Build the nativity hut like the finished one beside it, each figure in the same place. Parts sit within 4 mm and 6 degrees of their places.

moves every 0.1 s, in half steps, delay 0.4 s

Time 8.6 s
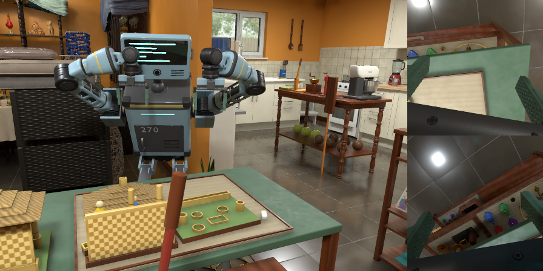C514 R418552602500600500600500505110e346524600 L504552576500600500600500503110e558528623

hold
R496500485497502501500
R491502463494504499500
R482506437489506500500
R475508414485508500500
R472506402482508501500e485514500
R472506397480510500500e487510500
R473506395479510502500e490512498
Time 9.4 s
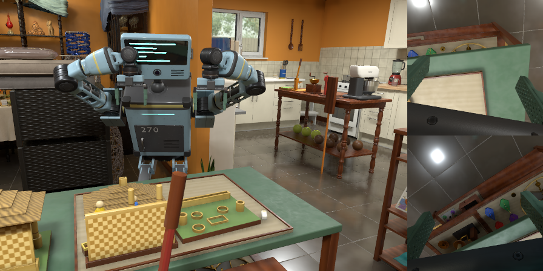C514 R416553594500600496600500502110e345526600 L504552576500600500600500503110e558528623

R471506395479510502500e495512496
R471506395479510502500e498512495
R469504394479510502500e501512494
R469504394479510503500e506510492
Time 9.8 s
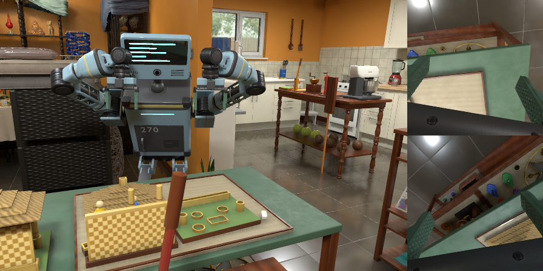C514 R409555569499598481600500494110e342529599 L504552576500600499600500503110e558528623

R471506395479510503500e509510491
R473504395479510503500e510508492
R471504395479510503500
R471504395479510503500
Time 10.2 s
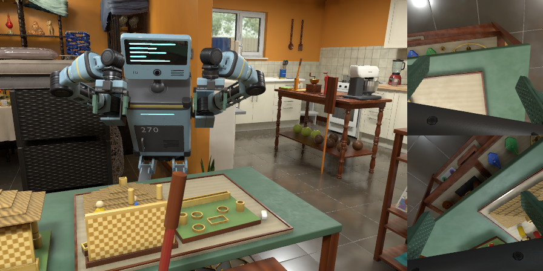C514 R404556549496595469599500487110e342532598 L504552576500600500600500503110e558528623

R471504395479510503500
R474504398480508504500
R474504403480508504500
R479502420483508503500
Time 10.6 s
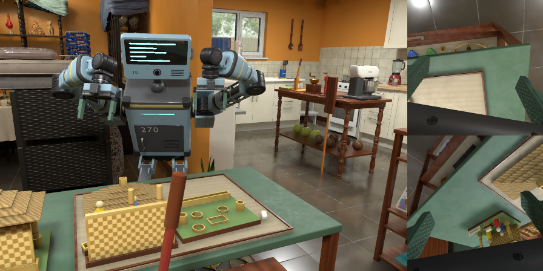C514 R397557526490589456598500479110e346534595 L504552576500600499600500503110e558528623

R484500442488506503500
R493500468492502503500
R497500488
hold
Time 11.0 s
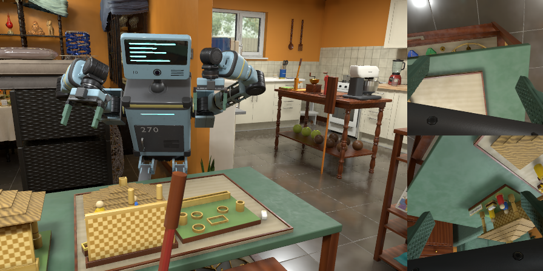C514 R391558506485583446596500473110e352536591 L504552576500600500600500503110e558528623

hold
hold
R502496501 L500496500
R502484501e504486502 L499486502e500510487
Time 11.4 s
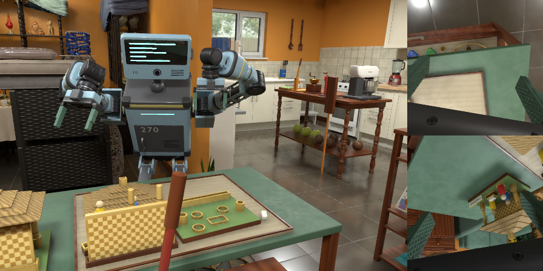C514 R390558502483581444596500472110e354537591 L504552576500600500600500503110e558528623

R502472501e505476504 L499474502e499510478
R502462501e505466504 L500466500e499494484
R500456500e506460505 L500456500498500499500e495470496
R500446500498500499500e508454506 L500448500e494456504
R499446502e510456507 L500446500e493454506
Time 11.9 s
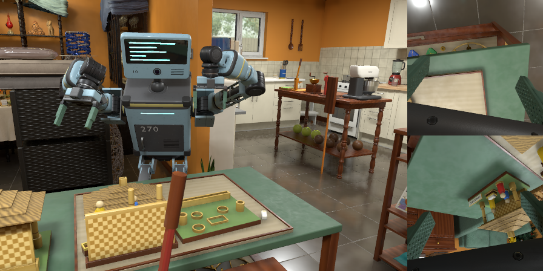C514 R390553502483581443596500472110e355534591 L504548576500600499600500503110e558529621

R499456502e509462504 L500456500e494460504
R500464500e507466503 L500464500e497464503
R501464498e507464503 L500466500e498464504
R500460500e509462504 L500462500e498462504
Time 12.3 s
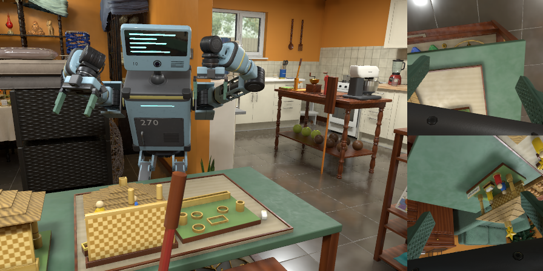C514 R390543502484580443596499472110e357524592 L504538576500600499600500503110e557521620

R499460502e507462503 L500460500e498462504
R499460502e506460505 L500460500e498460505
R500460500e508462506 L500460500e498460505
R500464500e509464504 L500464500e498464504
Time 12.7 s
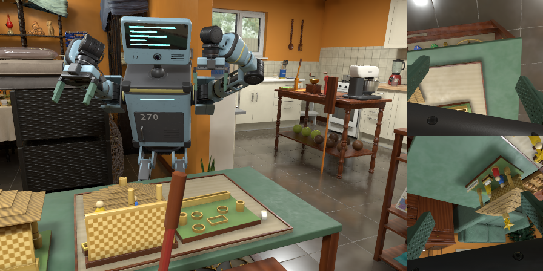C514 R390533502484580443596500472110e359516593 L504529576500600499600500503110e556512621

R500462500e508462506 L500462500e498462504
R500458500e510458507 L499458502e498460505
R500460500e510460507 L499460502e498460505
R500460500e510458507 L500460500e498460505
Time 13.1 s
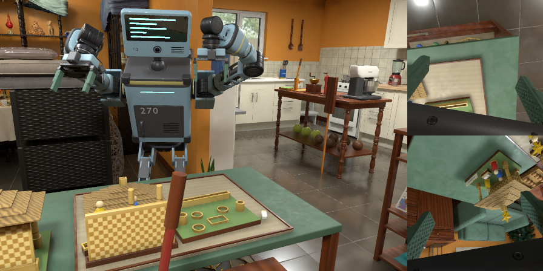C514 R390526502484580443596500472110e360508594 L504521576500600499600500503110e555504622

R500460500e511456509 L501460498e498458505
R500466500e514458508 L501464498e498460505
R501476498e514464508 L501474498e499464506
R499488497502500501500e511476505 L499486497e499474506
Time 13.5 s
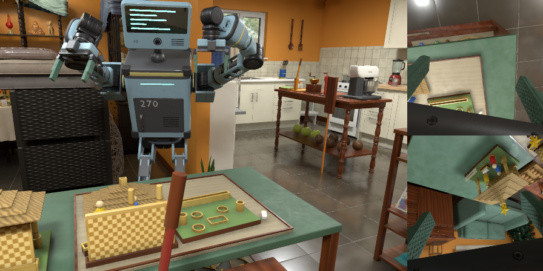C514 R390516502484580443596499472110e362499596 L504512577500600499600500503110e555495623

R499502497e507492499 L500498496502500501500
R501512498
hold
hold
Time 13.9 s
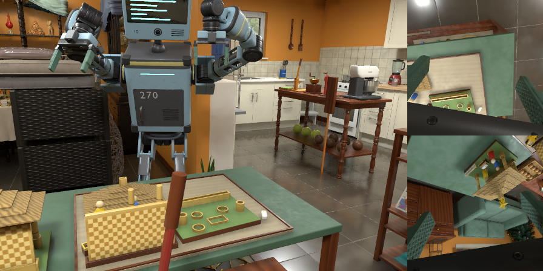C514 R390510502483580443596500472110e365491598 L504506576500600498600500503110e554487625

hold
hold
B502500504
B506499513
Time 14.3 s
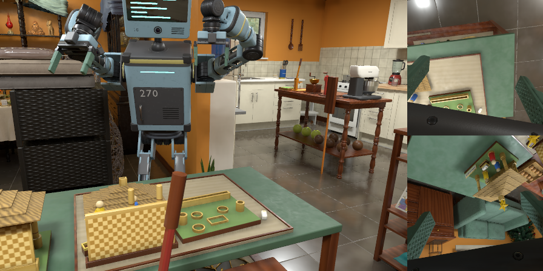C514 R390512502483581443596500472110e365492597 L504507576500600500600500503110e554487624

B511498523
B516497532
B521496541
B525496550
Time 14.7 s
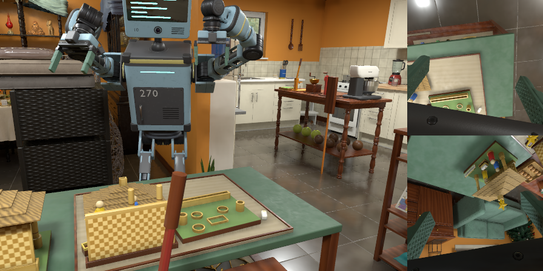C514 R395512499485581443597500474110e367491595 L507506576500600499600500506110e555487625

B528496557
B531496563
B534495569
B536495574
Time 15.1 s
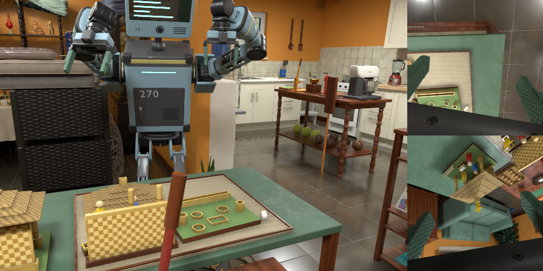C514 R415512487491581442599500485110e378491579 L518506576500600499599500517110e561487631

B538495577
B539495579
B540495580
B540495580
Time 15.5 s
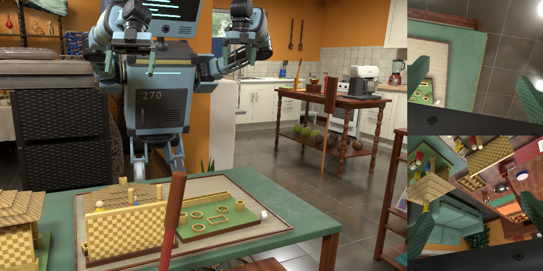C514 R457512472503581441600500506110e401491554 L539506581500600499593500537110e570487643

B539495578
B537495575
B535496571
B532496566
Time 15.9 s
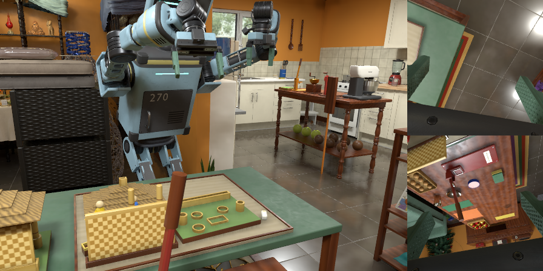C514 R515512466519581444595500533110e435491532 L565506592500600499580501561110e576487659

B529496560
L499500502 B526496553
B522496545
B518497537
